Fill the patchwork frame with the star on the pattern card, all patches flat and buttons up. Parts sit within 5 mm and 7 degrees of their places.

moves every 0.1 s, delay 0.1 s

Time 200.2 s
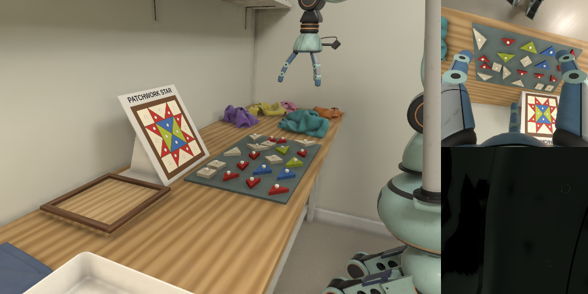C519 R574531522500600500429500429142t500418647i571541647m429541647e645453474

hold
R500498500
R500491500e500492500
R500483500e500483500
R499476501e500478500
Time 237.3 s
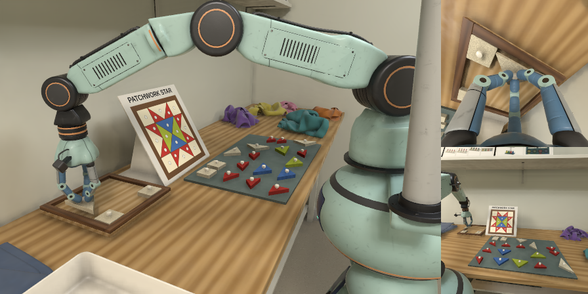C519 R418589421501600501411500545007t500488647i511507647m491505646e498496417

R500500501
hold
hold
R500500501
hold
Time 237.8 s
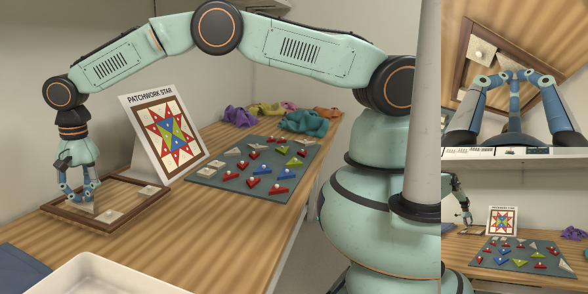C519 R418589421500600501411500545007t500488647i511507647m491505646e498495417

Rt501507497m505497497
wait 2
R499502499500499500500
R499505499
R499508499500499500500
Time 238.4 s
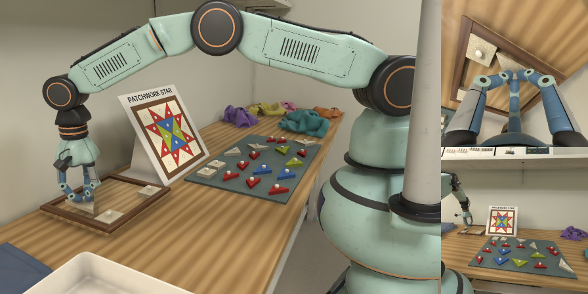C519 R417590421500600501411500545007t500489647i511507647m491506646e498496417

R500510499
R500509499
R500507499
R499505499
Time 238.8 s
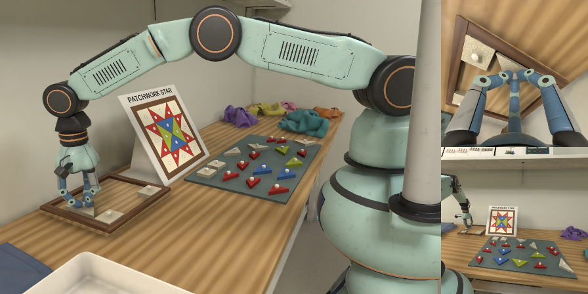C519 R417593421501600501410500544007t500489647i511507647m491506646e497498417

R499504499
R499503499
R500502500
R500502500
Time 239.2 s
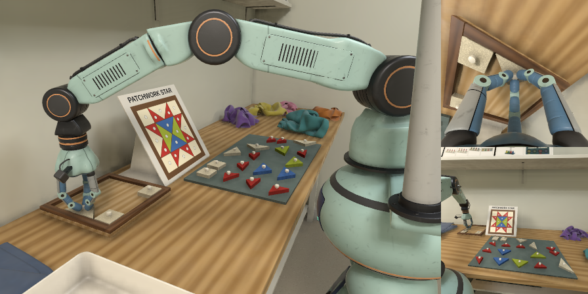C519 R417595420501600501410500544007t500489647i511507647m491506646e497500417

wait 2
Rt500503499i496496498m503499499
Rt500499500i500500501m501500500
Rt500498500i502501500m498501500
Rt500496500i504502500m496502500
Rt500493499i507504499m493504499
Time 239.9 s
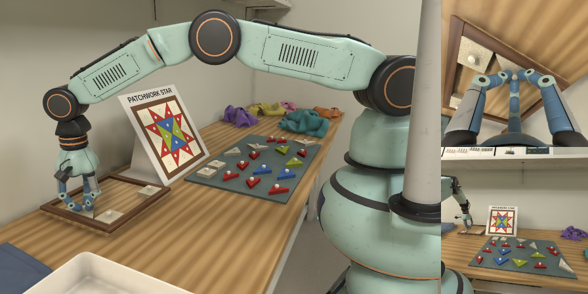C519 R417595420500600501410500544010t500487647i512507647m489506647e497500417

Rt500492500m494503500
Rt500493500i507503500m496502500
hold
R500496500
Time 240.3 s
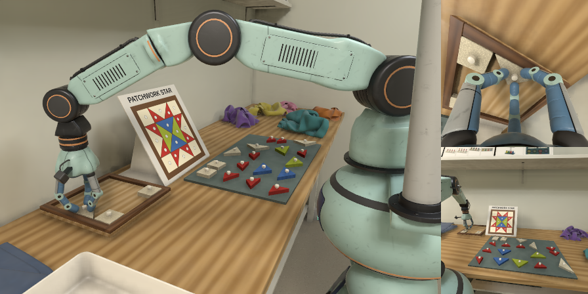C519 R417595420500600501410500544024t500480646i518511646m483509646e497500417

R500488500499500501500t500501499i499499499m502499499
R503481502t500506498i493496497m507496497
R509479505t500506498i492496497
R519482510500499499500t500499501i501501501m500500501
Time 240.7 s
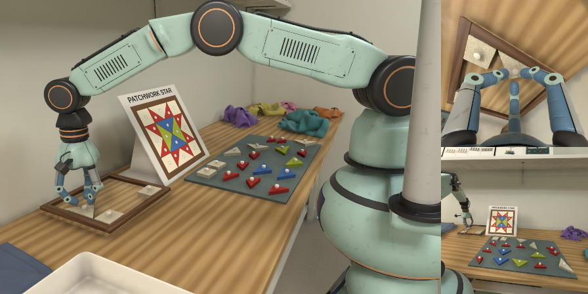C519 R418590421499600500410499544018t500482645i516509645m487508645e498495417

R531486517500498499500t500501500i499500500m501499500
R542490525500497500500t500498501i503502502m497502501
R550495531500496500500t500499501m496502501
R554499534500496499500
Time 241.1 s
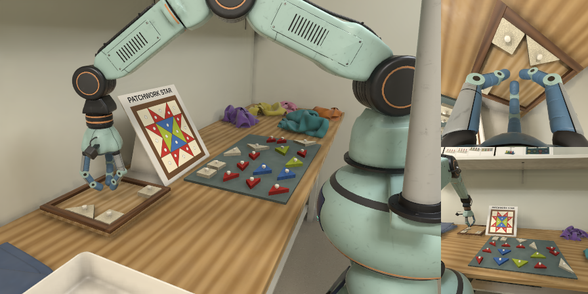C519 R432585429499600500409499541018t500482646i516509645m487507645e505478421

R555500536500497499500m497502501
R553500536500497499500i500500501
R553500537500497499500
R553500539500497499500
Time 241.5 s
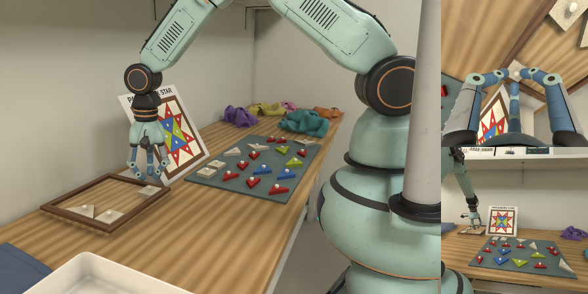C519 R456585444499600500407499536022t500481647i517510646m484509646e517463429

R551500539500496499500
R551500540500496499500
R549500540500497499500
R550501541500497499500
